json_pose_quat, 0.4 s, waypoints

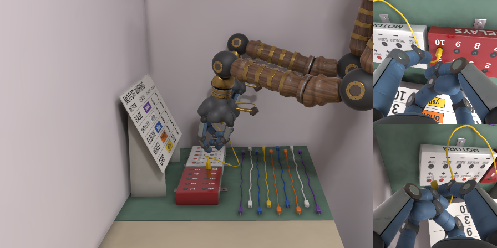R 645 -320 148, 26 23 -94, 56 75 34, 0, tips 0 17 151, 10 12 175, 0 -24 111, -14 -4 180. L 654 -65 120, 18 -18 -97, -69 68 -26, 0, tips 0 -11 161, 20 -1 179, 0 25 113, -20 0 179. Base. Camera 522 1474 600, 14 -96 -25, -99 -12 -6
{"right": {"position": [0.645, -0.320, 0.148], "rotation": [0.086, 0.317, 0.932, 0.154], "gripper": 0.000, "thumb": [0.000, 0.017, 0.151], "index": [0.010, 0.012, 0.175], "middle": [0.000, -0.024, 0.111], "ring": [-0.014, -0.004, 0.180]}, "left": {"position": [0.654, -0.065, 0.120], "rotation": [0.050, -0.381, 0.915, -0.120], "gripper": 0.000, "thumb": [0.000, -0.011, 0.161], "index": [0.020, -0.001, 0.179], "middle": [0.000, 0.025, 0.113], "ring": [-0.020, 0.000, 0.179]}, "base": [0.000, 0.000, 0.000]}

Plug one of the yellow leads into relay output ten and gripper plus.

{"right": {"position": [0.599, -0.325, 0.146], "rotation": [0.040, 0.200, 0.976, 0.072], "gripper": 0.001, "thumb": [0.000, 0.021, 0.148], "index": [0.008, 0.011, 0.174], "middle": [0.000, -0.026, 0.114], "ring": [-0.010, -0.002, 0.178]}, "left": {"thumb": [0.000, -0.012, 0.160], "middle": [0.000, 0.026, 0.113]}, "base": [0.000, 0.000, 0.001]}
